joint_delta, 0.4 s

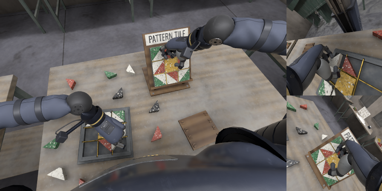R joints 88 72 -95 129 65 -53 34, 460 -220 192, 0 0 -100, 87 50 0, 24, tips 16 20 106, 17 74 107, 6 44 74, -10 40 66, -22 39 60. L joints 65 43 -100 127 91 -59 -60, 239 71 55, 0 0 -100, 74 67 0, 18, tips 17 -24 107, 17 -69 108, 6 -45 63, -10 -43 56, -22 -42 50. Torso joints 780. Base. Camera 113 -16 613, 47 -12 -88, -24 -97 0

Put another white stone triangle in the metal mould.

R500500500500501501499499t500500500i500500500m500500500r500500500l501500500 L499484496488510483466485t501488496i502512495m500501500r500500500l501501501 B500500500
